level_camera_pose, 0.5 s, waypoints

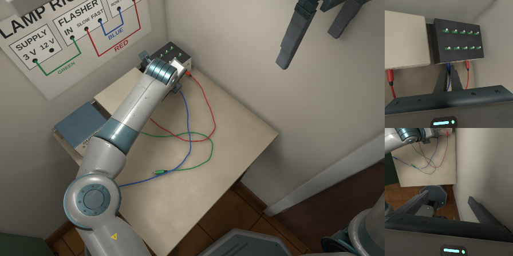R 227 374 362, 0 100 0, 83 0 56, 128. L -62 765 548, 6 86 50, 63 -42 65, 11. Base. Camera 813, 1 90 44, 100 -1 0
R557593341500600500583500556128 L485691387506586550563458565011 B500500500

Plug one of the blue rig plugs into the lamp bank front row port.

L485691387506586551563458565030
